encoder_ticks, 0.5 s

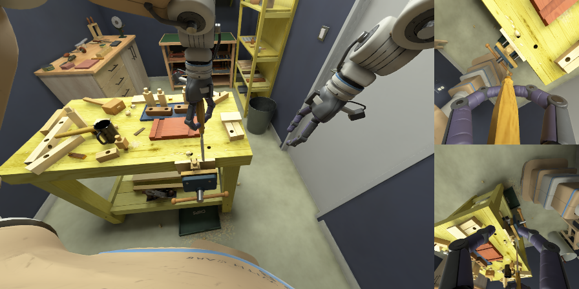R joints 121 17 -108 83 -67 34 -13, 445 -111 1154, 3 28 -96, -100 8 -1, 40, tips 0 -28 146, 0 28 147. L joints 136 3 -131 84 -61 53 -32, 410 154 1160, -8 3 -100, 95 -29 -8, 13, tips 0 16 129, 0 -14 130. Torso joints 584. Base. Head 15 48. Camera 94 20 1452, 64 17 -74, 26 -97 0
3429,2247,819,2998,1285,2439,1900,40,0,-28,146,0,28,147,3593,2085,553,3004,1354,2646,1689,13,0,16,129,0,-14,130,584,0,0,2048,2218,2593

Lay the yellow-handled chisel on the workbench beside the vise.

3450,2123,737,2842,1297,2575,1690,40,0,-29,146,0,28,147,3582,2116,602,3091,1532,2506,1299,0,0,2,121,0,10,115,585,0,0,2048,2217,2593
